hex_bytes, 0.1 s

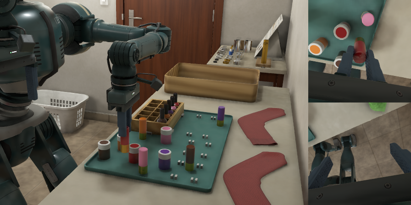R -289 251 695, 0 100 0, -46 0 -89, 110. L -72 397 893, 0 100 0, -30 0 -96, 23. Base. Camera 520, 1 33 94, 100 -2 0

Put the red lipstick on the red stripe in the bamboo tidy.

8008008008008008000007FB7097BD800800800D82800800800
